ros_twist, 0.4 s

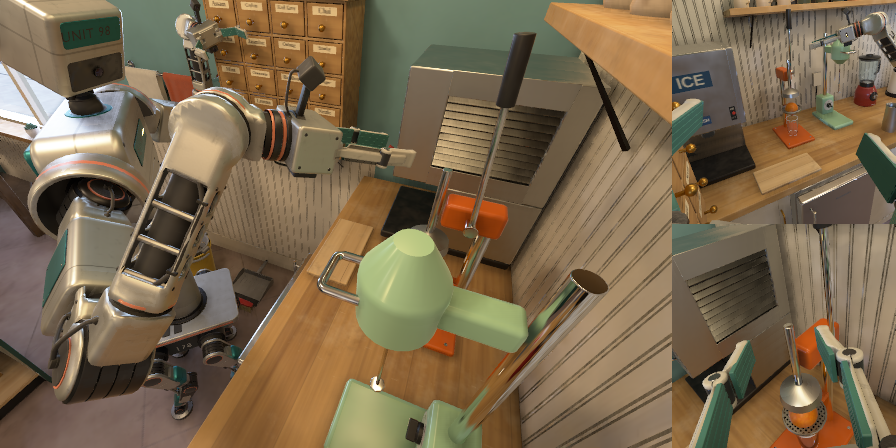R 567 -567 537, 96 3 -27, 4 -100 4, 64. L 424 226 564, 35 -93 -7, -90 -32 -29, 144. Camera 307 -945 752, 31 70 -64, 92 -39 2

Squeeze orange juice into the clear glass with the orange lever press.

right_twist: {linear: {x: 0.012, y: -0.022, z: 0.107}, angular: {x: -0.02, y: -0.07, z: 0.05}}
right_gripper: {position: 0.064}
left_twist: {linear: {x: 0.000, y: 0.000, z: 0.000}, angular: {x: 0.00, y: 0.00, z: 0.00}}
left_gripper: {position: 0.144}
